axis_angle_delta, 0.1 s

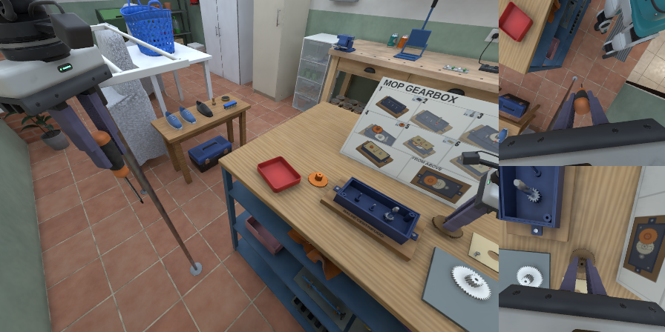R 434 -545 892, 0 0 -100, 71 -70 0, 19. L 409 270 1139, 0 0 -100, -98 18 0, 29. Camera 152 3 1371, 71 2 -70, 3 -100 0

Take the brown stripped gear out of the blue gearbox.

right position: 0.0 0.0 -1.0; rotation: 0.05 -0.96 -0.28 0.2; gripper: 0.1
left position: 0.0 0.0 0.0; gripper: 0.0
